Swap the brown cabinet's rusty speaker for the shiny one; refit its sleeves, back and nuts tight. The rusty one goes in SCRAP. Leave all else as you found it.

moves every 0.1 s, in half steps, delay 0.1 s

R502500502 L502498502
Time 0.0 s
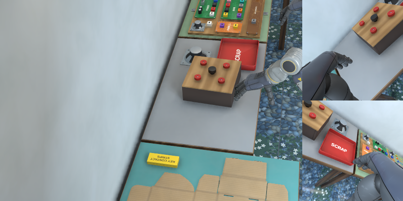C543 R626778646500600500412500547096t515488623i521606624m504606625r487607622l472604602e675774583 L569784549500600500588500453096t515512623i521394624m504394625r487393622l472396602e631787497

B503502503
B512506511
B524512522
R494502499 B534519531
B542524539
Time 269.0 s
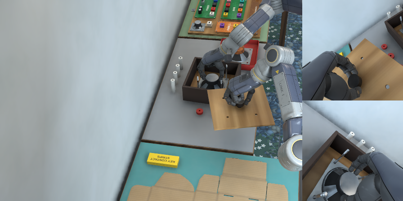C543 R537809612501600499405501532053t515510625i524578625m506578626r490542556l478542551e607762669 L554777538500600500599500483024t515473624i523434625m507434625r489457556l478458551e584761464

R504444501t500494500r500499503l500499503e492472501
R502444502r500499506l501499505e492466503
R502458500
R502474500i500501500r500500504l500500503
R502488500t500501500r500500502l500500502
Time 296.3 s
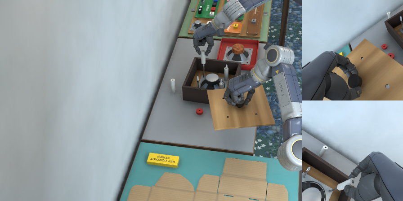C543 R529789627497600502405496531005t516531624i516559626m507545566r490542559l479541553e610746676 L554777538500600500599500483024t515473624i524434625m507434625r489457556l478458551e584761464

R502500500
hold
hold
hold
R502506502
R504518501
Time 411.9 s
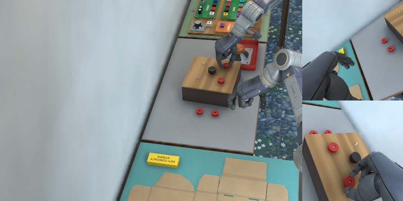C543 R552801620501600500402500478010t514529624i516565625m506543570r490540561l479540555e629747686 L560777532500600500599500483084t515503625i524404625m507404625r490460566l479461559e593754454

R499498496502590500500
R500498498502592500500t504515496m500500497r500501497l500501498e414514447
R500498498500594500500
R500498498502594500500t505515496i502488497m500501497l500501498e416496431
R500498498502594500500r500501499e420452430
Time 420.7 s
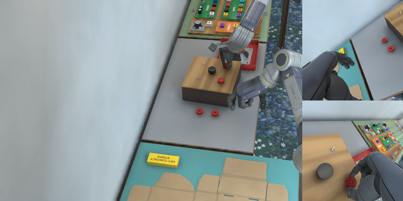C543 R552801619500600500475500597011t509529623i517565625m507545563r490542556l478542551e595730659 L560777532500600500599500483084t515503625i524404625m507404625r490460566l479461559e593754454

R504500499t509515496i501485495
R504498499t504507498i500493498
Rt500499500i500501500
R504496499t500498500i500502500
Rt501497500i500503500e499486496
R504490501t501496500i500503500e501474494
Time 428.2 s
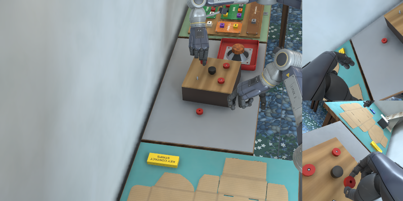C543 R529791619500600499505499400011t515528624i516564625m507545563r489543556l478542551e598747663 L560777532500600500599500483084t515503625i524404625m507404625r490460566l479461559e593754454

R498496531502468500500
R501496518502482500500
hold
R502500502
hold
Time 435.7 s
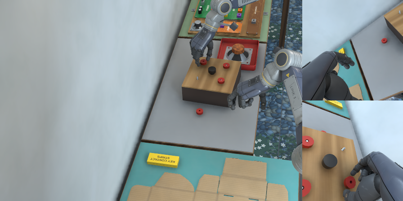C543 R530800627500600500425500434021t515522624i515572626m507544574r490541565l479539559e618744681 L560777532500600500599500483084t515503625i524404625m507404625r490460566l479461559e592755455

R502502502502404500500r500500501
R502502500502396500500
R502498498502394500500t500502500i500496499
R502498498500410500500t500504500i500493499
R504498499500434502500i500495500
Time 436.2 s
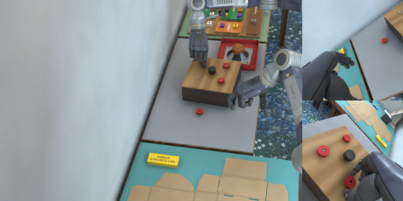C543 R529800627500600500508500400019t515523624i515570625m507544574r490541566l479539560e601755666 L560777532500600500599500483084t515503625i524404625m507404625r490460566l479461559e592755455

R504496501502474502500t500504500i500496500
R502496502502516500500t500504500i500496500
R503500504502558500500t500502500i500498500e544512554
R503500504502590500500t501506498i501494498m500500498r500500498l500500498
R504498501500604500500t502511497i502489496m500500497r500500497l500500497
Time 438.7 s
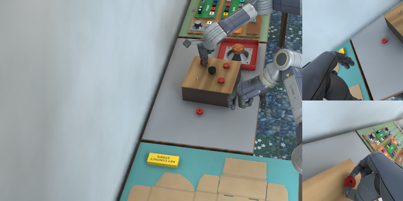C543 R530800627500600500481500598011t515528624i515564625m507545562r490542556l478542551e592751654 L560777532500600500599500483084t515503625i524404625m507404625r490460566l479461559e592755455

R500496498500486500500t501504499i501495499r500501500e503490508
R500496498500470500500t500499500i500501500r500499500
R500496498500440500500t500498500i500502500r500499500
R500498498500410500500t499497500i500502500e550488568
R502500500500396500500t499496500i500502500
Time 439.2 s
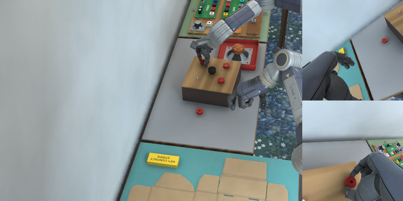C543 R529800627500600500448500585014t515527624i515568625m507545562r490542556l478542551e595750660 L560777532500600500599500483084t515503625i524404625m507404625r490460566l479461559e592755455

R504500501500392500500e575496576
R504498501500396500500t500498500i500502500m500499503r500500502l500499501
R502498502498404500500i500502500m500499506r500499506l501497503e563500548
R502498500498410500500i500502500m499500507l500499504e551496535
R500498502498418502500t500499501m499500506r500500503l500499503
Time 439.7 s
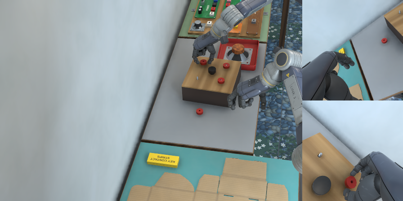C543 R530800627501600500400501505019t515523624i515570625m507544567r490541560l478540553e613748678 L560777532500600500599500483084t515503625i524404625m507404625r490460566l479461559e592755455

R500500502498424502500m500500505r500500502l500501504
R500500502500426500500m500499504r500500502
R500498502500424500500m500500502r500500502
R502498500500422500500m500500502r500500502l500500501e477524483
R502500500500416502500r500500502
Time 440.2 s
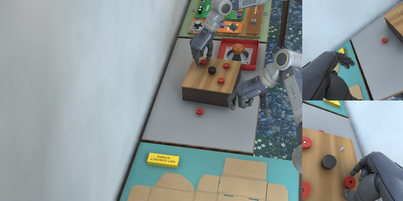C543 R529800627500600500423500436020t515522625i515572625m506543573r490541564l478541558e618753680 L560777532500600500599500483084t515503625i524404625m507404625r490460566l479461559e592755455

R502498498500406502500
R502500498502398500500l501499501e427494442
R502500500502394500500t500502500i500499500
R502498500500406500500t500506500i500495500l501499501
R504498499500428500500t500506500
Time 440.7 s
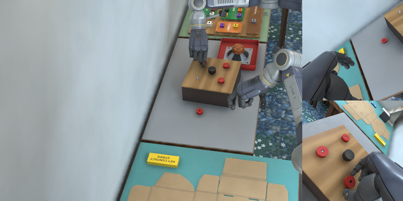C543 R529800627500600500505500400019t515524625i515571625m506543574r490541566l479539559e602754667 L560777532500600500599500483084t515503625i524404625m507404625r490460566l479461559e592755455

Rt500506500i500494500
R502498500502508502500t500503499i500498499
R502498502502550502500t501507498i501495499m500500499r500500499l500500499e539510551
R502500502500586500500t501512496i501491497m500500497r500500497l500500497
R504500501498602500500t502515496i502488497e582522577
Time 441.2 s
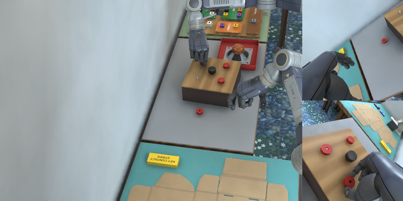C543 R529800627499600501502501400012t514528624i516566625m506543574r490541565l479539559e598753663 L560777532500600500599500483084t515503625i524404625m507404625r490460566l479461559e592755455

R504498499498602500500m500500497r500500497l501500497
R504498499498596500500i502487496m500500497r500500497
R504498497500586502500m500500497l501501498e543478534
R504498497500580502500t504514496m500500497r500500497l500501498
R504498497498578500500m500500497l500500498
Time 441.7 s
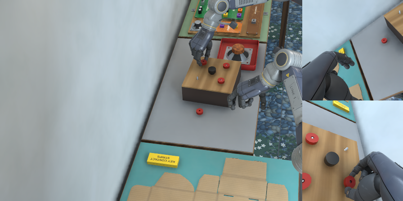C543 R529800627500600501423500436011t513529624i516565625m507544569r490540561l479540555e617754679 L560777532500600500599500483084t515503625i524404625m507404625r490460566l479461559e592755455

R504498497498576500500m500500497r500501497l500500498e501470504
R504498497500576500500
R501498496502578500500t505513497m500500497l500501499
R501498496502584502500m500501498r499501499l500501499
R501496496500590502500
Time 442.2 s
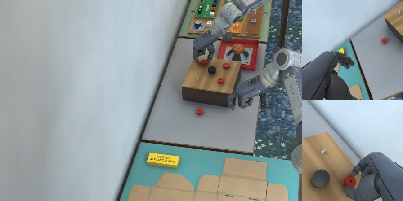C543 R530800627500600500400500505010t514529624i516565625m507544564r490541557l479541552e616746680 L560777532500600500599500483084t515503625i524404625m507404625r490460566l479461559e592755455

R501496496500598500500e432496447
R499498496500606500500m500501499r500501499l500501499
R499498496502608502500e422500420
R499496496502602502500
R499496496502582500500
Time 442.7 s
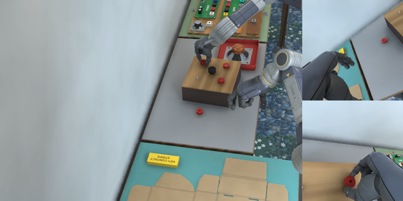C543 R530800627499600500447500585011t515529624i516565625m507545563r490543556l478542551e599745665 L560777532500600500599500483084t515503625i524404625m507404625r490460566l479461559e592755455

R499496496500552500500t503509498i501492498
R500496498500510500500t501502500i500498500
R500496498500468500500t500499500i500501500e513490520
R500498500500428502500t500497500i500501500
R500498500500402502500t500496500i500502500e559488575
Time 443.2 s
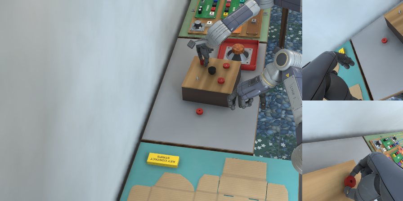C543 R529800627500600500458500591013t514528624i515568625m507545563r490543556l478542551e594746658 L560777532500600500599500483084t515503625i524404625m507404625r490460566l479461559e592755455

R502498502502394500500t500496500i500503500
R504498501502394500500e572496569
R502500500500400500500t500497500i500501500m500499505r500499502l500499501
R500498502498408500500t501498500m500499506r500498506l501498505e556492543
R502498502498416500500i500501500m500500506r500499504l500498504
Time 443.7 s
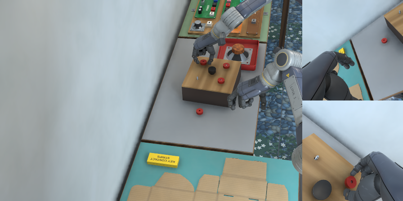C543 R530800626501600501401500515019t514523624i515570625m507545566r490542557l478541551e611745676 L560777532500600500599500483084t515503625i524404625m507404625r490460566l479461559e592755455

R500496502498424502500m500500506r500499503l501498504
R500498502498426502500m500499505r500500502l501499504e515522508
R500500502500426502500m499500502
R500498500500424502500m499500502r500500502l500500503
R502500500502422500500r500500502
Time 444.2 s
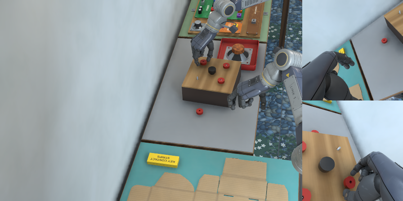C543 R529800627499600500416500445020t515522624i515572625m506544573r490541563l479539558e619748681 L560777532500600500599500483084t515503625i524404625m507404625r490460566l479461559e592755455

R502498500502416500500r500500502
R502500498500410500500r500500502
R502500500500402500500
R504500499502396500500t500502500i500499500
R502498500502408502500t500505500i500495500e420472418
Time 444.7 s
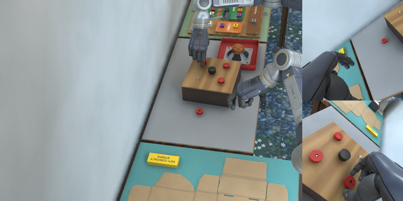C543 R529800627500600500487500401020t515522624i515572625m506544574r490541566l478539560e606756671 L560777532500600500599500483084t515503625i524404625m507404625r490460566l479461559e592755455

R502498500502430502500t500505500
R504496499500470500500t500505500i500495500
R504498499500512500500t500499500i500495500
R502500502502554500500t500503499i500498499e544512552
R502500502502588500500t501508498i501495498m500500498r500500499l500501498
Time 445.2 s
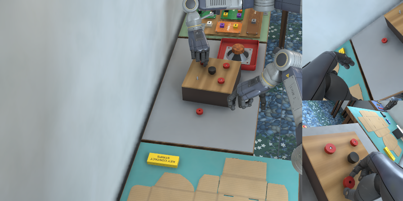C543 R529800627499600500516500401014t515525625i516565626m506544574r490541566l479539560e595752660 L560777532500600500599500483084t515503625i524404625m507404625r490460566l479461559e592755455

R505498503500602500500t502513497i501490497m501500497r500500497l501500497
R504498501498602502500t503514497i501488497l501501497e578512564
R504498499498596502500m500500497r500500497l501501497
R504496497498586502500t504513497i502487497m500500497r500500497e543476534
R504498497498580502500i502486496m500500497l500500498
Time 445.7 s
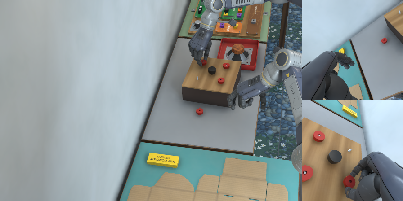C543 R529800627500600501432500427011t513528624i515565625m506544570r490541562l479540556e615755678 L560777532500600500599500483084t515503625i524404625m507404625r490460566l479461559e592755455

R504498497498578500500i502487496m500500497r500500497l500500498
R503498495498576500500e498472502
R503498495500576500500m500500497r500501497l500501498
R503498495500578500500
R501498496500584502500t505513497m500500497l500501498
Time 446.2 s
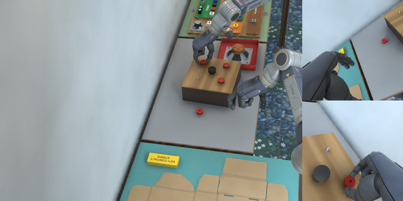C543 R530800628500600500400500491011t513529624i516565625m507544566r490541558l479541552e618747681 L560777532500600500599500483084t515503625i524404625m507404625r490460566l479461559e592755455

R501498494500590502500m500501498r499501499
R501498494500600500500e430492445
R499498494500606500500
R499496494502608500500e422502418
R499496496502600502500
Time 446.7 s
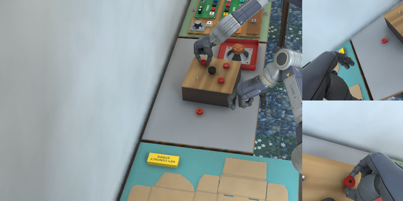C543 R530800628500600499433501574012t513528624i516565625m507545563r490542557l478541551e602745669 L560777532500600500599500483084t515503625i524404625m507404625r490460566l479461559e592755455

R499496496502580502500
R499496496500554500500
R499498496500526500500
hold
hold
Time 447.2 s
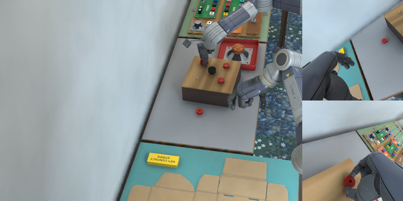C543 R530800627500600500480500598011t513529624i515566625m507545563r490542557l478541551e592748655 L560777532500600500599500483084t515503625i524404625m507404625r490460566l479461559e592755455

R502498500500500500500
hold
hold
hold
R502498500
hold
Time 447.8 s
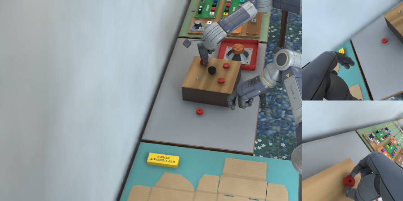C543 R530800627501600500481500598011t515529624i516566625m507545563r490542557l478541551e592748655 L560777532500600500599500483084t515503625i524404625m507404625r490460566l479461559e592755455

hold
hold
hold
R498498498500484502500t502507498i501492498
R495498497500464502500t500501500i500499500
R496498499500432502500t500499500i500501500e533492548
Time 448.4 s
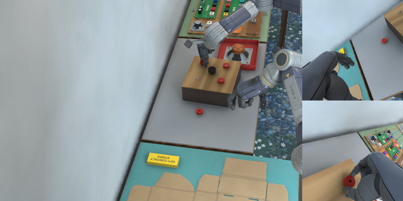C543 R530800627500600500472500596012t515528624i515566625m507545563r490542557l478541551e592748656 L560777532500600500599500483084t515503625i524404625m507404625r490460566l479461559e592755455

R498498500500404500500t500497500i500502500
R502498502500394500500t500496500i500504500e567488577
R504498501500394500500
R504498501500398500500t500496500i500501500m500499503r500500502l500499501e573504562
R502498500500404502500m500499505r500499504l501498503e559494544
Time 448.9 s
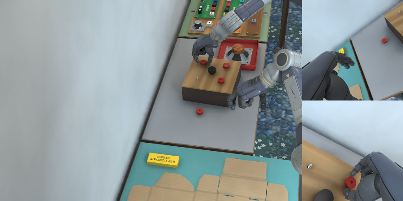C543 R529800627500600500407500536018t514524624i515570625m507545563r490542557l478541551e607746673 L560777532500600500599500483084t515503625i524404625m507404625r490460566l479461559e592755455

R502500500500412500500i500501500m500500506l501498505
R502500502498420500500m500500506r501497504e533512520
R500498502498424500500t501500500m500500505r501498504
R500498502498426502500m500499504r500499503l500500502
R502500502500426502500m500500502
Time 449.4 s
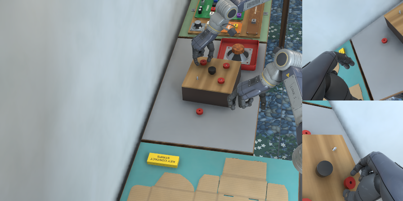C543 R529800627500600500409500459021t515522624i515572625m507544572r491539563l479539556e618747681 L560777532500600500599500483084t515503625i524404625m507404625r490460566l479461559e592754455

R502500502500424500500r500501502l500500502
R502498500500416500500
R502498498502410500500l500500502
R502500498502402502500
R502500498500396502500t500501500
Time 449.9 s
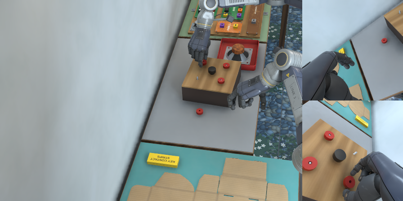C543 R529800627500600500466500406021t515522624i515572625m507544574r490540566l478539559e611756674 L560777532500600500599500483084t515503625i524404625m507404625r490460566l479461559e592755455

R502498500500406500500t500505500i500495500
R502498500502428500500
R504498499t500505500i500495500
R504498501502508500500t499500500
R505498503502550500500t500504499i500496499l501500499e539514551
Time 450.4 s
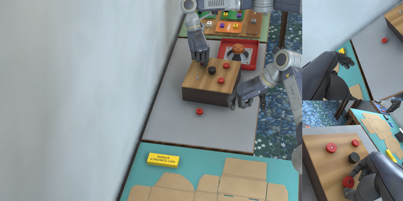C543 R529800627500600500526500403015t515525625i515566625m507544574r490540566l478539560e594752657 L560777532500600500599500483084t515503625i524404625m507404625r490460566l479461559e592755455

R503500504500584500500t501510498i501492498m500500497r500500498l501500498
R504500501498600500500t502513497i502489497r500500497l501500497e582520579
R502498500500604502500t502513497i501489497m500500497
R502498500500596502500i501489497m500500497r500500497l501500497
R502496500498586502500t503514496i501487496m500500497r500500497e547482536
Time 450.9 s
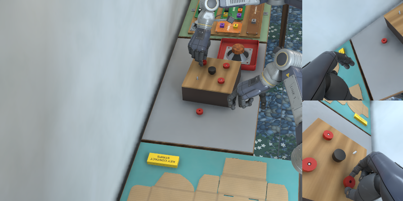C543 R529800627500600501446501416011t513528624i515564625m507544570r491540563l479539557e611756675 L560777532500600500599500483084t515503625i524404625m507404625r490460566l479461559e592755455

R502496498498580502500t504514496m500500497l500500498
R502498498498578500500t504512497i502489497m500500497r499500497l500500498
R502498498498578500500t503508499i501494499m500500497l500500498e501474504
R504498497500578500500t503510498i501492498m500500497r500501497l500501498
R502498498500580500500t503512497i501490497
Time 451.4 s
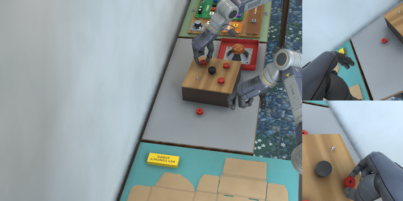C543 R529800627500600500403500476011t513528624i515564625m507544565r490540558l479539553e619749681 L560777532500600500599500483084t515503625i524404625m507404625r490460566l479461559e592755455

R502498498500586500500t504512497i502488497m500501498l500501499
R502498498500592500500t504514496i502487496r499501499l500501499
R500498498500600500500e427494442
R499498496500606500500r500502499l500501499
R499498496500608500500t505514496e422500418
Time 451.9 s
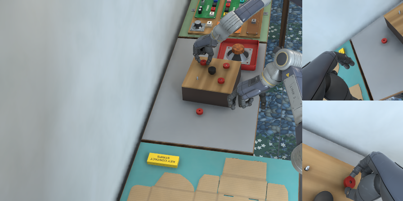C543 R529800627499600499419500559011t513528624i515564625m507545563r490541556l478541551e607746673 L560777532500600500599500483084t515503625i524404625m507404625r490460566l479461559e592755455

R502496498500602500500
R502496498502580498500
R501498496502548498500t503509498i501492498
R502496498500506498500t500501500i500499500
R502496498500464498500t500498500i500501500e515490524
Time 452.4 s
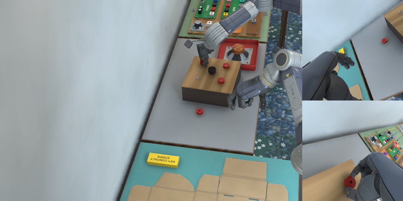C543 R529800627499600501475499597012t512528624i515565625m507545563r490543556l478542551e592748656 L560777532500600500599500483084t515503625i524404625m507404625r490460566l479461559e592755455

R502498500500426500500t500497500i500502500
R502500500500402500500t500496500i500502500e556490571
R504500501500392498500t500496500i500503500m500499502r500499501l500499501
R504498501500394498500t501497500i500503500m500499505r500499502e574498570
R504498501500400500500t502498500m500498507r500498506l500499504
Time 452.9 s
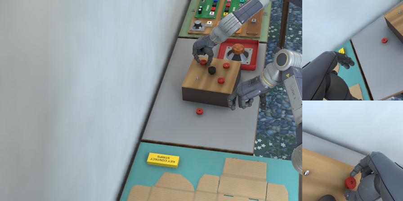C543 R529800627500600500413500549019t512523624i515569625m507544564r490542557l478541551e604746671 L560777532500600500599500483084t515503625i524404625m507404625r490460566l479461559e592755455

R502498502500406500500t502499500i500502500m499499507r500499504e556496541
R502500502500414500500t502500500i500501500m499500506l501499506
R500500502500422502500m500500502r500500502
R500500502498426500500m500501502l501499504
R500498502498426500500r500500502
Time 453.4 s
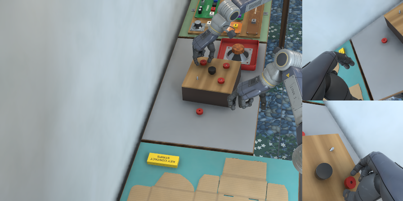C543 R530800627500600501405500468020t515522624i515572626m506543573r491541562l479539558e618747681 L560777532500600500599500483084t515503625i524404625m507404625r490460566l479461559e592755455

R500498500500424500500r500500502
R502498500502422500500m500500501
R502498500500416500500r499500502
R502500500500408500500
R502500500502400502500
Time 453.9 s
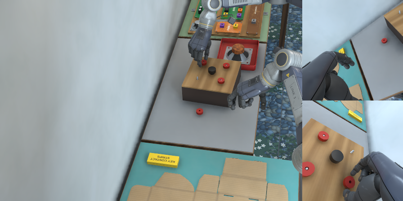C543 R529800627500600500454500411020t515522624i515572626m506543574r490540565l479539560e613756676 L560777532500600500599500483084t515503625i524404625m507404625r490460566l479461559e592755455

R502500498502396502500t500503500i500496500r500500501
R502498498500412500500t500504500i500494500
R502496500500438500500t500504500i500494500
R504496501502478502500t500504500i500495500
R504500501502520500500e515498522
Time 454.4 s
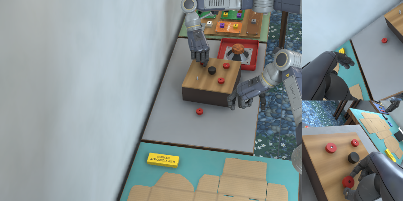C543 R529800627499600499528500404014t515525624i515566626m506543574r490540566l479539560e594752658 L560777532500600500599500483084t515503625i524404625m507404625r490460566l479461559e592755455

R503500504500562500500t500502500i500496499
R503500504500592500500t501507498i501492497m500500498r500500498l500500498
R502498502500602500500t502512497i502486496m500500497r500500497e579522572
R502498502500602502500t502512497i502486496m500500497r500500497l501500497
R504498499498594502500t502513497i502485496m500500497r500500497e559490546
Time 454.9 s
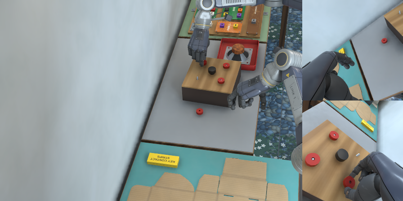C543 R529800627500600501458501409011t514527624i515564625m506544572r490540564l479539558e608756672 L560777532500600500599500483084t515503625i524404625m507404625r490460566l479461559e592755455

R504496499498584502500m500500497r500500497l501501497
R502498500498580502500t503513497m500500497r500500497
R502498500498578502500t504513497m500500497r500500497l500500498
R504496499500576500500m500500497r500501497l500500498e496474501
R504498497500576500500
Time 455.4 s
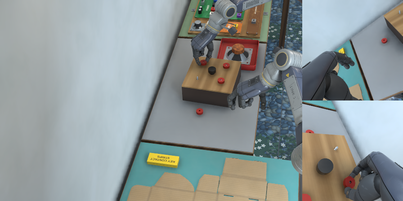C543 R529800627500600500406500466011t514528624i515564626m507544567r490540559l479540554e619750681 L560777532500600500599500483084t515503625i524404625m507404625r490460566l479461559e592755455

R502498498500580502500t503511497i502486495m500500497r500501498l500501498
R504498497500584502500e456484472
R501498496500592500500t503510497i502487496m500501498r500501498
R501496496500602500500t503511497i502486496l500501499e427494442
R501496496500608500500t503512497i502485495m500501499r499501499
